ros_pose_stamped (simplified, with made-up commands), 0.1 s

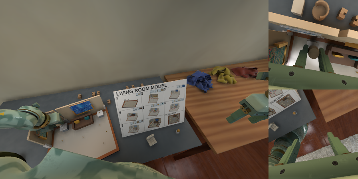R 338 -334 321, -1 -1 -100, 20 -98 1, 70. L 243 488 103, 24 17 -96, 59 -81 1, 26. Base. Head 12 49. Camera 118 15 649, 65 13 -75, 20 -98 0
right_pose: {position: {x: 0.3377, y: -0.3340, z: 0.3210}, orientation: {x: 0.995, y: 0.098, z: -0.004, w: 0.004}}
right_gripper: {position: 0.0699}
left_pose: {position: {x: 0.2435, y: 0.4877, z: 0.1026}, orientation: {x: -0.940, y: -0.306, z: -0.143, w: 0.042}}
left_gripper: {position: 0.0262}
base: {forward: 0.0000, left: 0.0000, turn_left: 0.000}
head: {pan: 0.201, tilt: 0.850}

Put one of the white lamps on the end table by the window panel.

right_pose: {position: {x: 0.3380, y: -0.3334, z: 0.3211}, orientation: {x: 0.995, y: 0.098, z: -0.004, w: 0.004}}
left_pose: {position: {x: 0.2437, y: 0.4878, z: 0.0942}, orientation: {x: -0.940, y: -0.306, z: -0.142, w: 0.041}}
left_gripper: {position: 0.0203}
